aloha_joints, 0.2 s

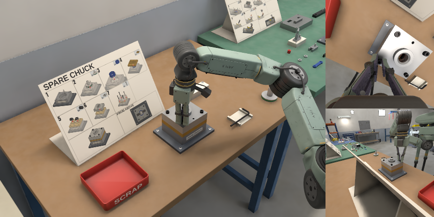R joints 38 108 -71 93 -70 107 -150, 707 98 121, 0 0 -100, 51 -86 0, 10. Torso joints 566. Base. Camera 81 730 880, 59 -51 -63, -66 -75 -1
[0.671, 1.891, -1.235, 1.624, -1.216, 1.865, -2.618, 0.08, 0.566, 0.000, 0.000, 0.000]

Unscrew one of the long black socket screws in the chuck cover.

[0.670, 1.892, -1.236, 1.623, -1.216, 1.866, -2.618, 0.20, 0.566, 0.000, 0.000, 0.000]
